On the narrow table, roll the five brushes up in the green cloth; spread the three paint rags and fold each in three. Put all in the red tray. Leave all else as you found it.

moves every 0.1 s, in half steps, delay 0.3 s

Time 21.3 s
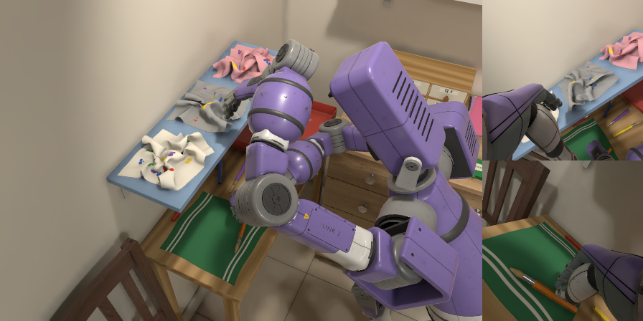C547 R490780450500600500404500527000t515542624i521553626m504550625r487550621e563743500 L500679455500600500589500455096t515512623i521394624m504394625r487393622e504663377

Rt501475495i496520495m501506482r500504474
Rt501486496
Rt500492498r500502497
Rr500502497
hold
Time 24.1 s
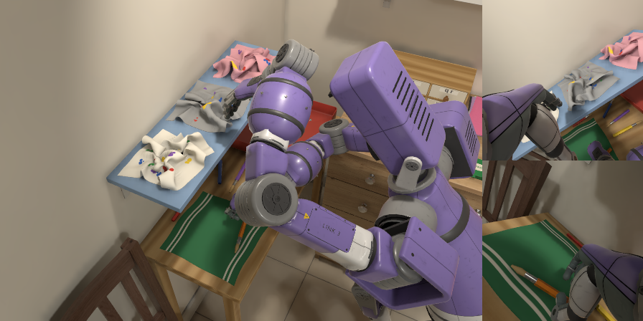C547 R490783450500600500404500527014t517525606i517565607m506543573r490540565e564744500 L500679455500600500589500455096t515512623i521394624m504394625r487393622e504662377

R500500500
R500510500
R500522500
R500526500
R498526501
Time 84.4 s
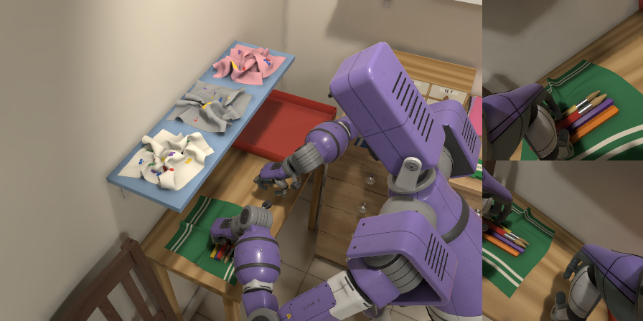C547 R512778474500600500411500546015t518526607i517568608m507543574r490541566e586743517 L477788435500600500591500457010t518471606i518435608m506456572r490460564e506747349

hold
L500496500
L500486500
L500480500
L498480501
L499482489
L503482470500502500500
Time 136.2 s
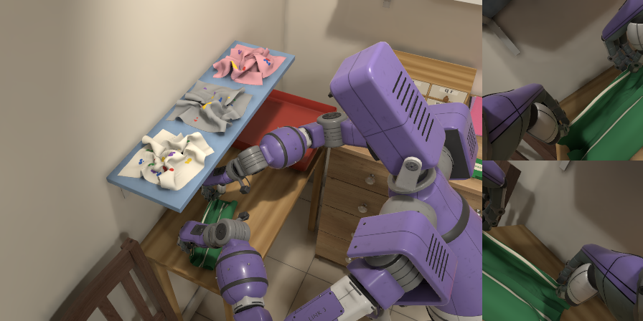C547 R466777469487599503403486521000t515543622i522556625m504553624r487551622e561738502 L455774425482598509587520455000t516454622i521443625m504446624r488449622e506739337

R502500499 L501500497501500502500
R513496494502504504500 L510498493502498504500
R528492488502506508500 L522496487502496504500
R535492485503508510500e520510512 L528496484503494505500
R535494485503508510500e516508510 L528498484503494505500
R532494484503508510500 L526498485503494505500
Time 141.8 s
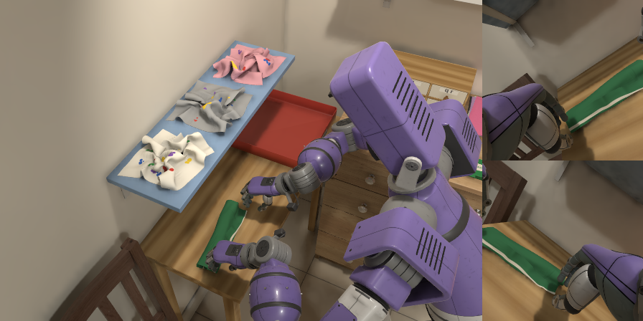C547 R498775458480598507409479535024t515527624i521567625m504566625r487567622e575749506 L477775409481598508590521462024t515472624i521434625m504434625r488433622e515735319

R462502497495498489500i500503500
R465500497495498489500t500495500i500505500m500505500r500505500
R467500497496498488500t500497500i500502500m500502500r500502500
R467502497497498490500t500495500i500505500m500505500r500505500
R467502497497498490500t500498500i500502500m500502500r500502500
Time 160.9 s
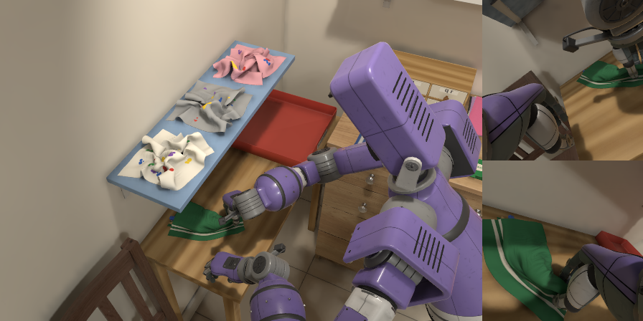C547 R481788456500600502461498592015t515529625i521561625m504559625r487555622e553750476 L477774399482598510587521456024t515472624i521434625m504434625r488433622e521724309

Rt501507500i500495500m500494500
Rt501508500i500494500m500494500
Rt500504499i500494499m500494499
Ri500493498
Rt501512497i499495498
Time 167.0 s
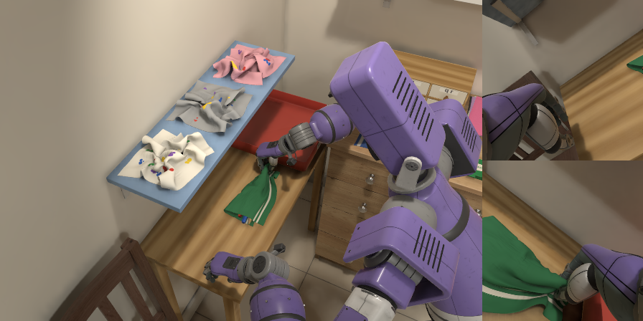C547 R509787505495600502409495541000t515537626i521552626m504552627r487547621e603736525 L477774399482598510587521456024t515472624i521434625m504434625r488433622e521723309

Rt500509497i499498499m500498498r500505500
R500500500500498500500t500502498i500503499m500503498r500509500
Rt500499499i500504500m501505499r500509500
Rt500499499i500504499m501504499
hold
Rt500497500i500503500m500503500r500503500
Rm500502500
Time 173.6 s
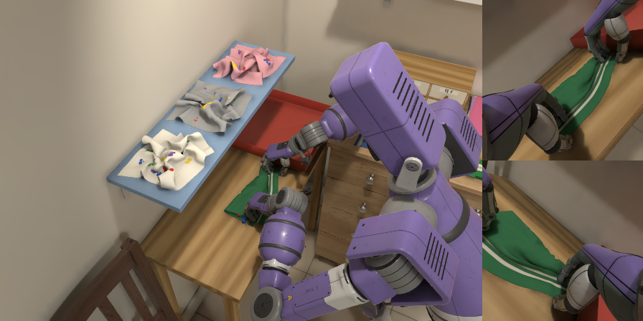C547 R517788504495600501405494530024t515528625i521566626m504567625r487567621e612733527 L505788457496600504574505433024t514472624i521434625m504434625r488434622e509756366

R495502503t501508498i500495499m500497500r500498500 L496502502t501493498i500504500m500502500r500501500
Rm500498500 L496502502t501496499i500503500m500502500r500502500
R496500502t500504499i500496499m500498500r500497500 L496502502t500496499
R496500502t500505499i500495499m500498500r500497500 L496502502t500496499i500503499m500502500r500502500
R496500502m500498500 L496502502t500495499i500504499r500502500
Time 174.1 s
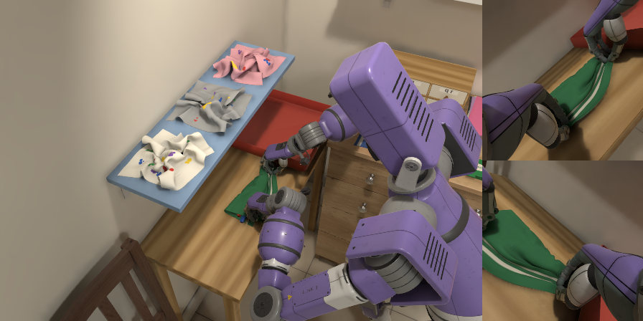C547 R516789504495600501405494530001t516543620i520556623m504561623r487560621e611733527 L504788458496600504574505433002t516457620i520441623m504438623r488439622e509756366

R496500502t501505498i500494498m500498500r500498500 L496502502m500502500r500502500
R495502503t501506498i499494498m500498500r500498500 L496502504t500495498i500505499r500502500
Ri499494498m500498500 Lt500494498m500502500
Ri499494498 Li500506498r500501500
Rt501506498i500494498m500499500r500499500 Lr500501500
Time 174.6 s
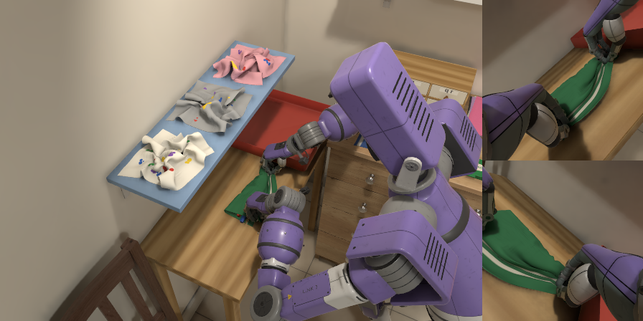C547 R515789505495600502405494530000t516545621i521556624m504558623r487556621e610734527 L503788459496600504574505433000t516456621i521442624m504442623r488442622e509756367

Rm500499500r500498500 Lt500493498m500501500r500502500
Ri500493498
Rm500499500 Li499506498m500502500
Rt502506498m500498500 Lt501493497i499507498
R500496500 L498498501
R498488501r500499500 L496490500t501492497r500501500
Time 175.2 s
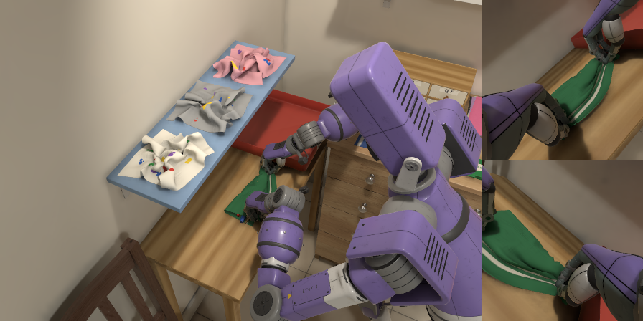C547 R515789505494600502405494530000t515547621i521554624m504556624r487553621e610734527 L503788459496600504574506433000t516455621i521443624m504443624r488445622e509756367

R496482502t502506497i499493497m500498499e496486504 L495484503i500508498
R498480501 L495480503
R496478502499500498500 L491478505500496500500m500502499r500501500
R494480505499502498500t503507498 L486476507499492498500t501491496m500503499
R488480508499504498500t501494504i500498501m500498502r500495500 L479476508499490498500i499508497e488484522
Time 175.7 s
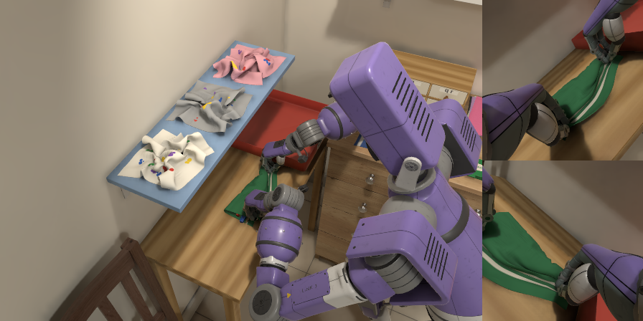C547 R514786505495600502405494530000t514547621i521554624m504555624r487552621e610732527 L502786459496600504574505433000t516456622i521443625m504444624r488446622e508755368

R487480509499504498500t501495504 L476476510497490499500e488482522
R490484507501504497500t501497503i500496501m500497501r501500500 L479482508497492499500e493488517
Rt501503499i499496499m500498499
Rt502511496i499492497m500496498r500503500 L498498501500498500500
R500500500t502507498i499495498m500497499
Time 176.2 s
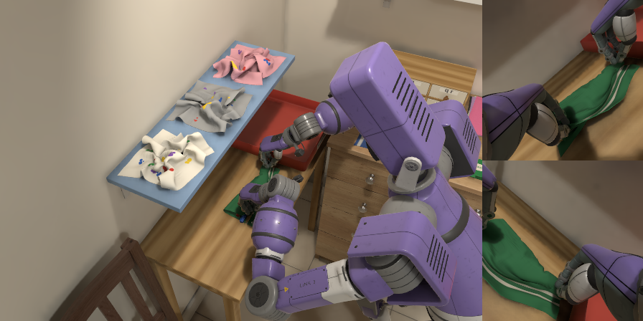C547 R512781507496600501405496532000t514543623i521553626m504553626r487548622e607730528 L498780461497600502578504438000t516456622i521443625m504445624r488447622e506751372

Rt501503499i500496499m500499500
hold
R504502498501500502500t501502499i500498499m500500499r500501500
R506502495502500504500t501500500i500499499
R508504494500500504500t501493500i500507500m500506500r500507500
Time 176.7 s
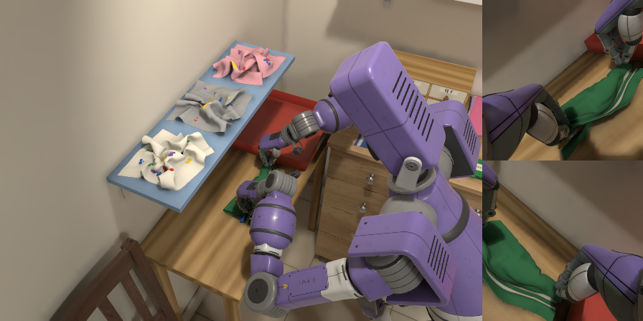C547 R512780507497600501406497533000t514543624i521552626m504551625r487551621e606730528 L497779462497600502580503440000t516456622i520443625m504445624r488447622e506751373

R508504494501500506500t501497501i500502500m500502501r500503500
R508504494501500506500t501493501i500506500m500506501r500507500
R508504494503500505500t500498500i500501500m500502500r500502500
R508506494503500505500t500493500i500507500m500507500r500507500
R508508494500500504500t500499500i500501500m500501500r501500500
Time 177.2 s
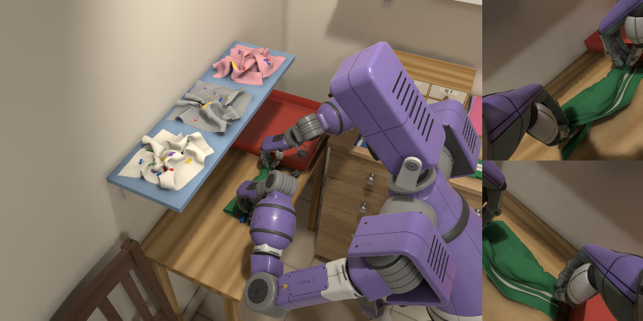C547 R513780506493600502406493533002t515539624i521556626m504555625r487556621e609730528 L497779462497600502580503440000t516456622i520443625m504445624r488447622e506751373

R508508494500500504500t500495500i500505500m500505500r500505500
R506506495503500505500t500493500i500507500m500507500r500507500
R507516496502500504500
R507528496
R504526498
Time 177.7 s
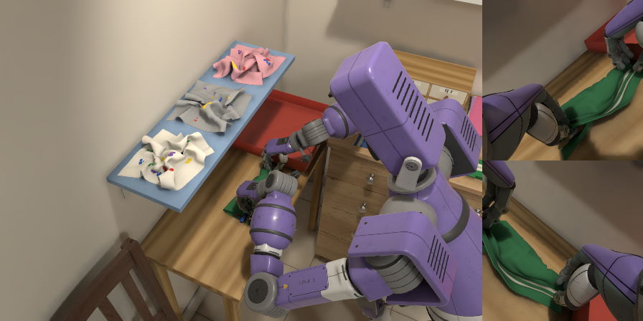C547 R515782504488599504406487533015t515532625i521562626m504562625r488562621e612731527 L497779462497600502580503440000t516456622i520443625m504445624r488447622e506751373

R502518499
R500514500
R500510500
R500510500
Rt501499500
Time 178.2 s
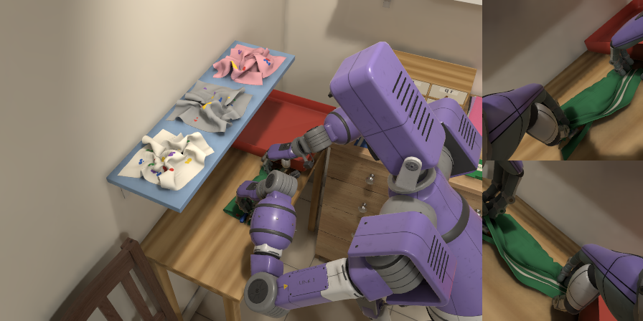C547 R516787504487599505406486532026t514527625i521567626m504567626r488568621e614734527 L497779462497600502580503440000t516456622i520443625m504445624r488447622e506751373

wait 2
R498510501t501501500i500498500m500498500r500499500
R496510502t501503499i500497499m500498499r500493500
R496510502t502509498i499494498m500497499
R495510503t502511498i499494499m500497499
R495508503t502513497i500494499m500497499
R496506502t501511497i500494498m500497499r500499500
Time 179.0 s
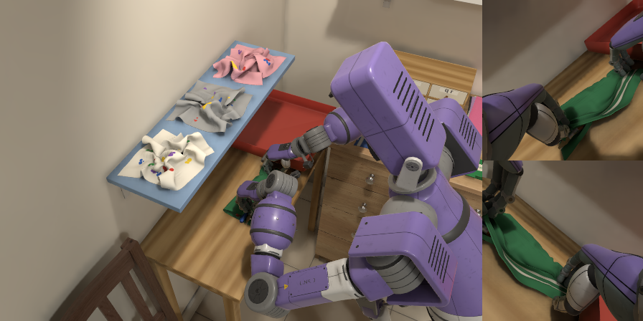C547 R516788504487599504406486533023t514527624i521565625m504565625r487564622e613734526 L497779462497600502580503440000t516456622i520443625m504445624r488447622e506751373

R496504502t500508498m500497500r500498500
R496502502t500505499i500497499m500497500r500498500
Ri500497500r500498500
Rt500504499i500496500m500498500r500498500
Ri500495499m500498500r500498500
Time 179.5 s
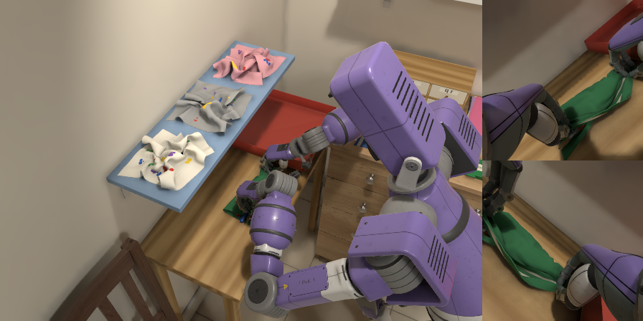C547 R515789504487599505406486532001t516543620i521557623m504560623r488560621e612735526 L497779462497600502580503440000t516456622i520443625m504445624r488447622e506751373

Rt500505499m500497500r500497500
hold
Rt500503499r500498500
Rt500501500i500497500m500500501r500498500
Rt499498501i500499500
Rt499496501m500501501
Rt499496501r500499500
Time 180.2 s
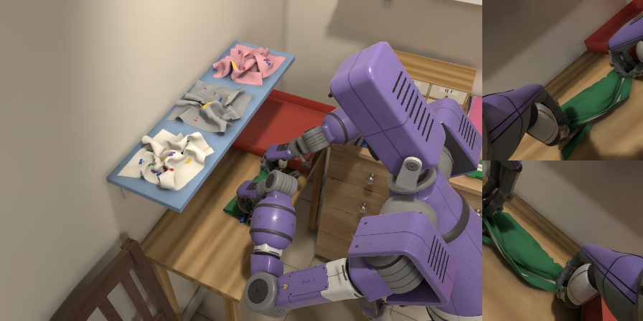C547 R515789504487599505406486532000t516543621i521556624m504557623r488555621e612735526 L497779462497600502580503440000t516456622i520443625m504445624r488447622e506751373

Rt500496501i500501500
Rt500496502i500501501m500501501
Ri500502501
Rt500496502
Rt500497501i499500500
R500504500t500502499i500497499m500499500r500499500
R498504501t501505498i500495499m500498500
Rt501511496i500493498m500497499
Ri499493498m500497499
R500502500t501510496
Rt501510496
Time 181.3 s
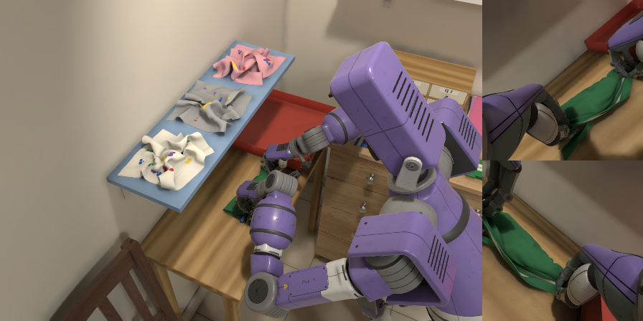C547 R514788504487599505406486533000t516541622i521555624m504557624r488553622e612735526 L497779462497600502580503440000t516456622i520443625m504445624r488447622e506751373

Ri500493497m500498500r500499500
hold
Rt502511496i500492497
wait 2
R498494501498500496500m500498499
R496484502497500495500
R496478504497500495500r500499500
R496478504499500494500
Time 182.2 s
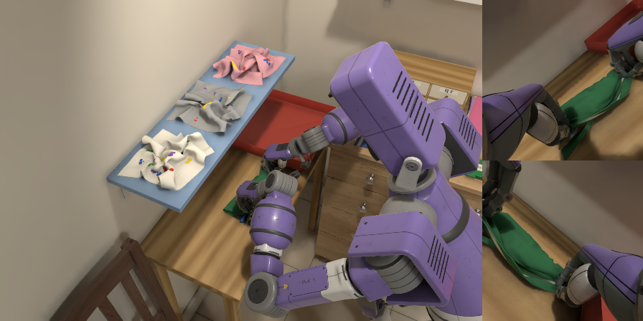C547 R514788504487599505406486532000t516543622i521555625m504554624r488551621e612735526 L497779462497600502580503440000t516456622i520443625m504445624r488447622e506751373

R492480506499500494500
R488482508498500492500
R487482509496500493500
R488482508497500495500
R494488505
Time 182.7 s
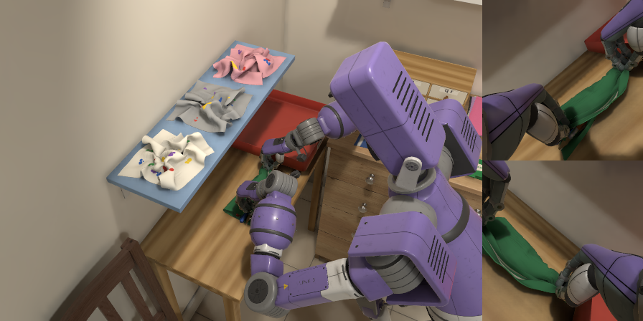C547 R513784505492600503406492533000t516543622i521555625m504553624r488550621e609732527 L497779462497600502580503440000t516456622i520443625m504445624r488447622e506751373

hold
hold
hold
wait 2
R493492504502502504500 L487492505502496504500
R486484507505504509500e496494502 L472484507506494508500
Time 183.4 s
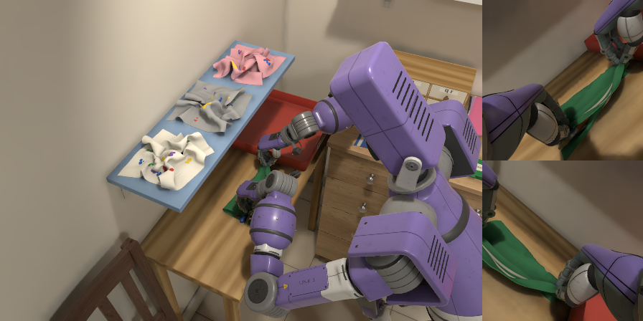C547 R511780507496600501406496533000t516543622i521555625m504553624r488550621e606731527 L497779462497600502580503440000t516456622i520443625m504445624r488447622e506751373

R480480510504504512500 L467482510507494510500
R480482510504504512500 L467484510508492512500
R480486510504504512500 L468488512508492512500
R479488511504506512500 L468490512507492510500
R475494513504506507500 L464494514504494507500
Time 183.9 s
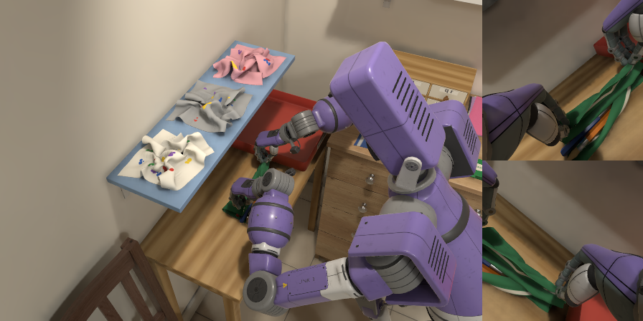C547 R508777509491600503407490535000t516543622i521555625m504553624r488550621e606730527 L492776463492600505582509443000t516456622i520443625m504445624r488447622e505750374

R470498515502506504500 L461498515502494504500
R466500517501506502500 L457500517501494502500
R464500518501506502500 L457500517501494502500e494486514
R464498518502506504500 L459500516501494502500
R464498518502506504500 L460500518502496504500
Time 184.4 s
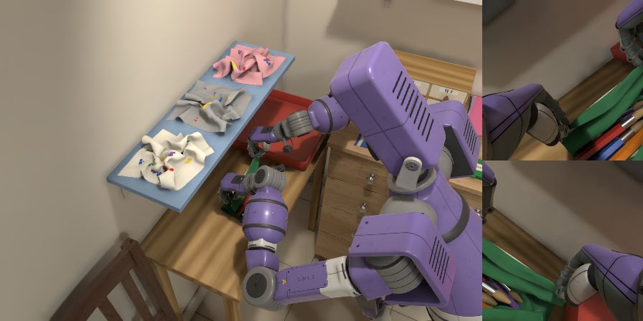C547 R501775512483598507410482539000t516543622i521555625m504553624r488550621e602732526 L482774467485598509584518449000t516456622i520443625m504445624r488447622e505749376

R464500518501506502500 L460500518502496504500
R466500517501504502500 L461502515501494502500
R468504516 L462504517
R470510515500502500500 L465510515500498500500
R471514514499502498500e472494494 L469514514501500497500
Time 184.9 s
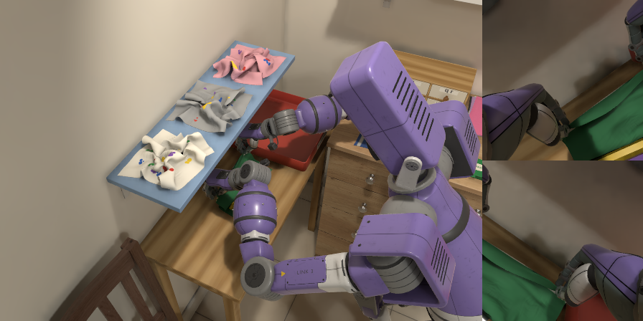C547 R490775517482598509413480544000t516543622i521555625m504553624r488550621e594734524 L469774473482598509587520454000t516456622i520443625m504445624r488447622e504746381

R472516512498500496500e474496493 L468518512501500497500
R474516511 L469518514499500498500
R477518512499500498500 L473518514499500498500
R486510507 L483510506499500498500
R495504503 L494504501
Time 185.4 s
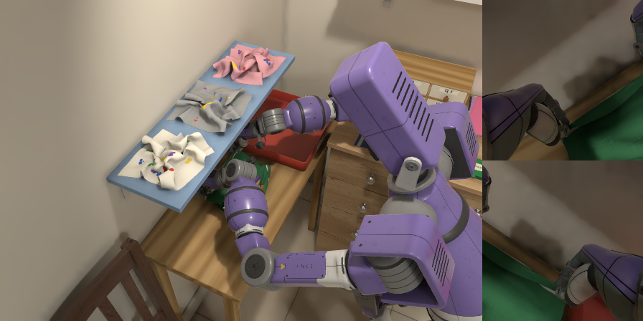C547 R482778521484598508413482545000t516543622i521555625m504553623r488550621e587734522 L460778477484598509588518455000t516456622i520443625m504445624r488447622e504744387

hold
hold
R489506505499500498500 L489508505
R479514511 L479514511499500498500
R477516512499500498500 L476516510498500496500
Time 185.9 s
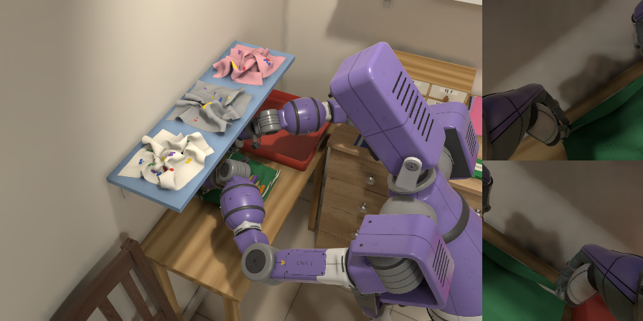C547 R479780523484598508412482545000t516543622i521555625m504553623r488550621e583734520 L457780478485599508588517455000t516456622i520443625m504445624r488447622e504743390

R479514511500500496500 L478514509
R482512509 L481512507499500498500
R485514510499500498500 L486514507
R490516507 L489514505
R495514503 L493514504t501491497
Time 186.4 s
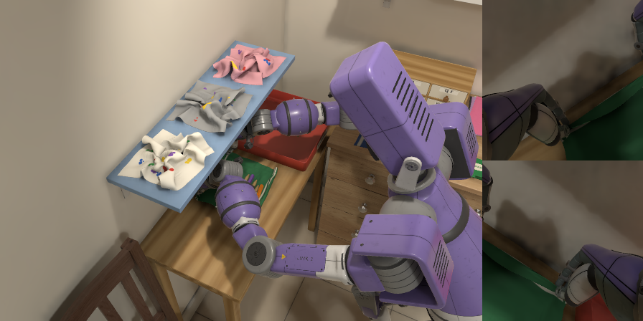C547 R474783525487599507412485545000t516543622i521555625m504553623r488550621e578735517 L451783480487599507588515455000t516456622i520443625m504445624r488447622e505742394

Rt501507498i499494498m501499500r500502500 Li500507497
Rt500498500i500500499m500503501r500506500 L502502499499500498500t501492497
Rt499493502i500503501m500505502r500508500 Lt500496498i500505498m501500500r500499500
R502500499t499491502i500504501m500506502r500507500 L501500497t500505501i500501500m500497501r500495500
R504500498t500491502i500506501m500505501r500506500 Lt499511502i500497500m500494501r500492500e496496496
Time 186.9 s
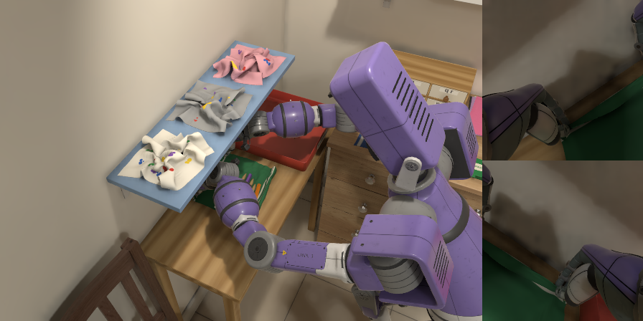C547 R472786526487599506412486545000t516543622i521555625m504553624r488552621e575736515 L450786482487599507588514455000t516455622i521443625m504445624r488447622e506741397

Rt500496501i500503500m500502500r500503500 L502500499t499511502
R502498499t500496500i500504500m500504500r500504500 L503498501t499510502i500494501m500495501r500494500
Rt500499500i500501500m500502500r500501500 L504498500t500505501r500497500
R502498499t500496500i500504500m500504500r500504500 L504498498t500505500i500495500m500496500r500496500
R503498496 L502496499i500497500
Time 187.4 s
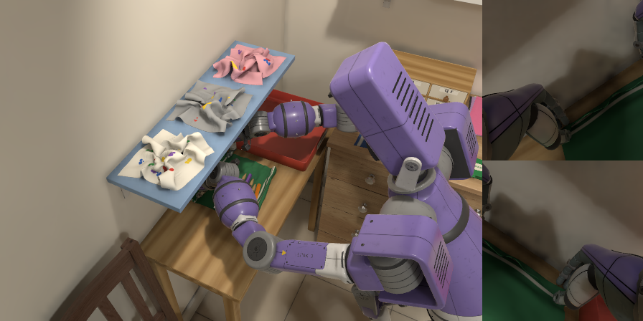C547 R473786526487599507412486545013t515533625i521561626m504560626r488561621e576736515 L450786481488599506588514455011t515466624i521440625m504439625r488439622e506741396

R504492498501500502500 L502490499502500504500t500502500
R504484498502500504500m500501500 L503484496503500505500
R504478498503500505500 L503480496503500505500
R504476498503500505500 L503476496503500505500
R504476498503500505500 L503476496503500505500
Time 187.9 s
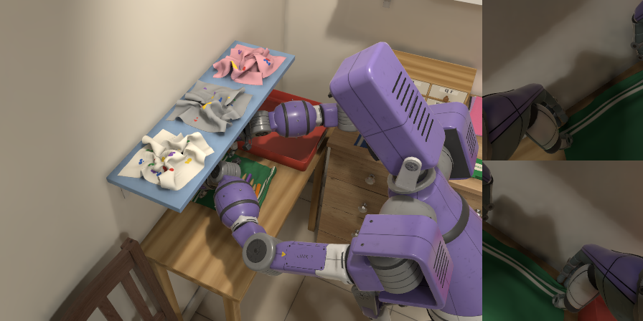C547 R474785526486599507412485545022t515528625i521565626m504565626r488565621e577736516 L451784481486599507588515455022t515472624i521435626m504435625r488435622e505741395

R505478497503500505500 L503480492503500505500
R517482494e520492512 L511486477
R531488486e529492517 L519492461
R540490482 L523492448
R546492479 L526494440
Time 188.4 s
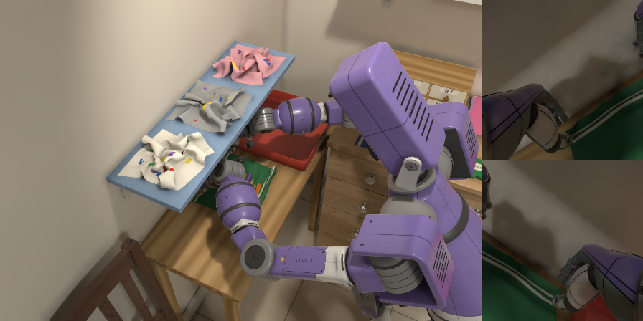C547 R475778525482598509413479545022t515528625i521565626m504565626r488566621e580735518 L451778479481598510587521455022t515472624i521435626m504435625r488434622e504742391

R552490478 L528494432e494508429
R557492476 L531496428
R559494475 L534496425
R557496476 L534498425
R535498485 L520498456
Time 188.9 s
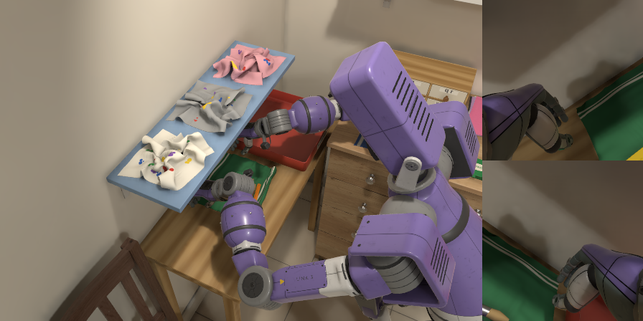C547 R487775520481598510413479545022t515528625i521565626m504565626r488566621e590734523 L458776463481598510587521455022t515472624i521435626m504435625r488434622e502745375

L507500483
hold
R497500499
R500498496500498500500t500498500i500502500m500502500r500502500 L499500498
R499498485500486496500r500503500 L503500479
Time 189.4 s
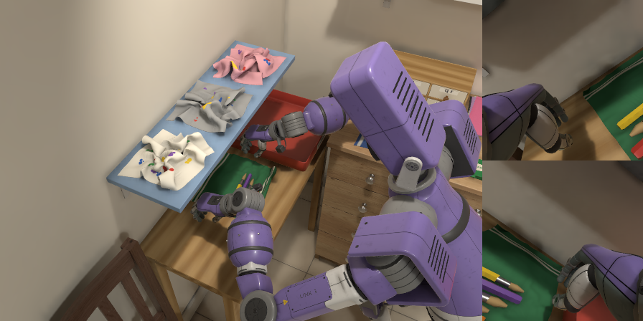C547 R497775515481598510413479545022t515528625i521565626m504565626r488566621e599734525 L464776451481598510587521455022t515472624i521435626m504435625r488434622e503747360

R495500473500472491500r500502500 L505500457499500498500
R492500466499466489500t500497500i500503500m500503500r500503500e489482505 L505500448e503490449
R494500465496466488500t500498500i500501500m500502500r500501500 L507500447e505488448
R495498467496468488500t500495500i500505500m500505500r500504500 L506500450499500498500e507488452
R494498465498466487500t500499500i500501500m500501500r500501500 L507500452
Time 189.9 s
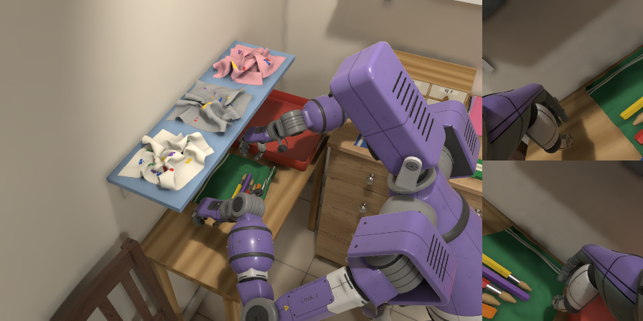C547 R496775512484598508408482535026t515527625i521567626m504567626r487568621e598733525 L464776446482598509587520455022t515472624i521435626m504435625r488434622e504746356

R492500466499466489500t500495500i500505500m500505500r500505500 L508500453499500498500
R492500466499466489500t500499500i500501500m500501500r500501500 L506500454
R494500465498466487500t500494500i500506500m500505500r500506500 L505500457499500498500
R494500465498466487500t501499500i500501500m500501500r500501500 L504500460
R491500464498466487500t501494500i500506500m500506500r500506500 L506502463499500498500
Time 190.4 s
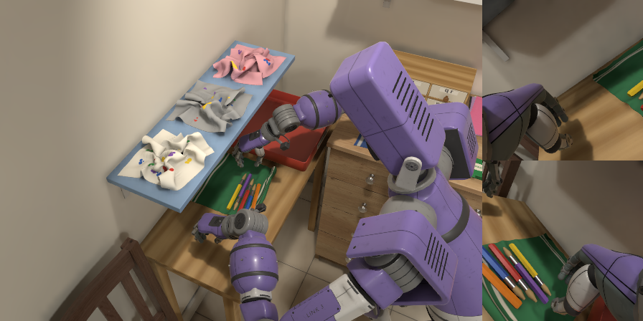C547 R495775501495600502400495500036t515522625i521572626m504573626r487573621e593729526 L467776431483598509587519455022t515472624i521435626m504435625r488434622e506743342

R491500464499466489500 L505500466499500498500
R491502464500466491500 L504500476499500498500
R490504467503468492500 L504500485
R490504467504468494500 L504500489
R489504465504468496500 L504500489
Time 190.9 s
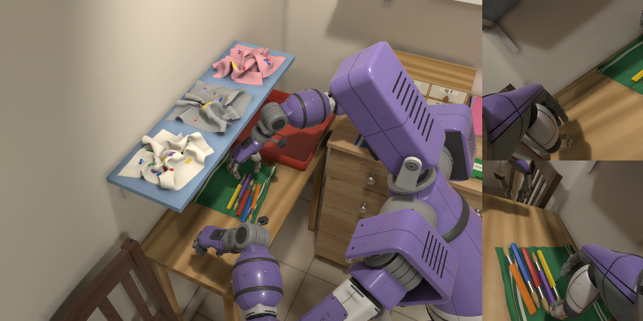C547 R493775491505600500405505468049t515515625i521579626m504579626r487579621e584727523 L468776420484598508588518455022t515472624i521435626m504435625r488434622e509740331

R489504465504468496500e461492481 L504500489
R489506465504468494500 L502500490
R488506463505468493500 L503500492
R489506465505468493500 L503500492
R489506465504468494500 L503500492
